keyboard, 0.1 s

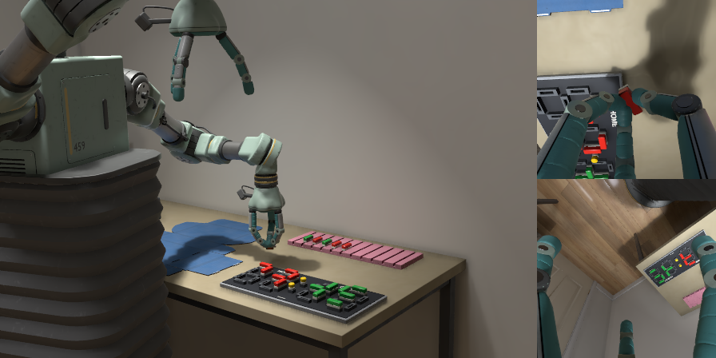R -118 83 1158, 0 100 0, 35 0 94, 142, tips 0 -82 147, 71 41 147, -71 41 147. L -18 517 1662, 0 100 0, 23 0 97, 4, tips 0 15 145, 3 -6 144, -6 -6 142. Base. Camera 590, -1 21 98, 100 3 0

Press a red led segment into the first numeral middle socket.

L> a8 f2 s20 e6 z40
